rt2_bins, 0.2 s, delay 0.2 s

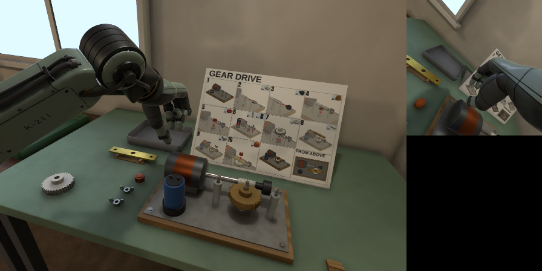R 485 -444 156, 19 -22 -96, 94 -23 24, 33, tips 20 30 149, 31 82 150, 8 82 150, -13 48 79. Camera -3 -504 410, 88 -4 -47, -1 -100 7

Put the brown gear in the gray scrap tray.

0 106 97 128 135 135 127 180 128 128 128 128 128 128 128 128 128 128 128 128
